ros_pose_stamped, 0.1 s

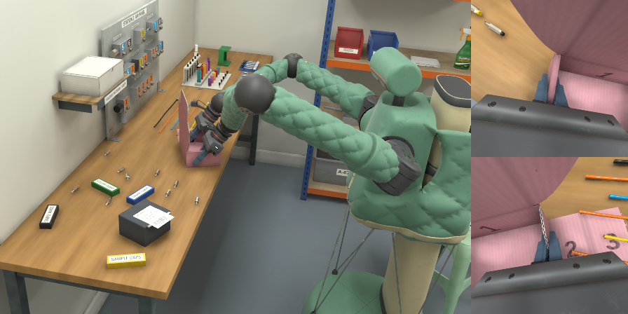R 833 -205 19, 59 21 -78, 33 -94 0, 3. L 768 -6 28, 60 22 -77, 34 -94 0, 9. Base. Camera 460 1754 990, 8 -88 -46, -99 -12 6
right_pose: {position: {x: 0.8334, y: -0.2050, z: 0.0191}, orientation: {x: -0.930, y: -0.158, z: -0.329, w: 0.055}}
right_gripper: {position: 0.0026}
left_pose: {position: {x: 0.7677, y: -0.0059, z: 0.0281}, orientation: {x: -0.926, y: -0.161, z: -0.335, w: 0.059}}
left_gripper: {position: 0.0093}
base: {forward: 0.0000, left: 0.0000, turn_left: 0.000}

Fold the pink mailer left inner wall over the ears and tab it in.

right_pose: {position: {x: 0.8338, y: -0.2048, z: 0.0187}, orientation: {x: -0.926, y: -0.156, z: -0.340, w: 0.055}}
right_gripper: {position: 0.0032}
left_pose: {position: {x: 0.7670, y: -0.0048, z: 0.0072}, orientation: {x: -0.926, y: -0.163, z: -0.335, w: 0.059}}
left_gripper: {position: 0.0065}
base: {forward: -0.0001, left: 0.0000, turn_left: 0.000}
